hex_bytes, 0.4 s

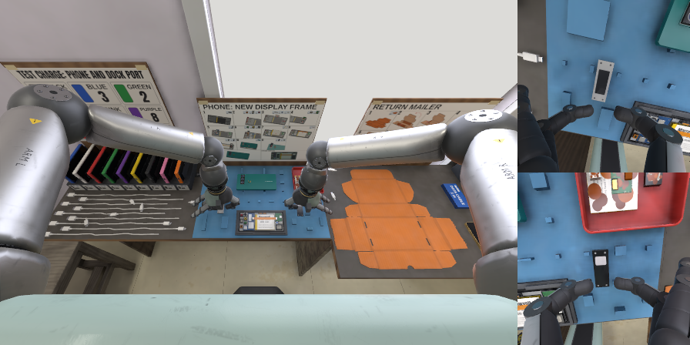R 165 700 338, 4 100 6, 100 -4 -1, 27, tips 0 -23 129, 23 102 129, 0 21 131, -23 103 129. L -140 689 330, -5 100 0, 99 5 13, 26, tips 0 23 129, 23 -102 129, 0 -21 131, -23 -103 129. Base. Head 0 54. Camera 723, 0 81 59, 100 0 0

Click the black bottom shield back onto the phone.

81680B842800800800CA28008008008008008008008008008008008008177C683B7FB8048D8CAC800800800800800800800800800800800800800800800800800
